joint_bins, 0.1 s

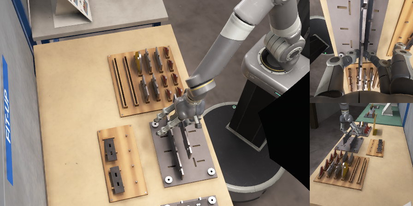R joints 22 19 7 130 -21 28 26, 474 -135 125, 11 -9 -99, 79 -59 14, 0, tips 0 -14 175, 30 102 174, 0 9 177, -30 97 176. Torso joints 837. Base. Camera 1134 242 1477, -41 -33 -85, -66 75 3

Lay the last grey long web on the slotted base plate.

117 132 125 130 125 122 143 0 128 128 128 128 128 128 128 128 128 128 128 128 128 128 128 128
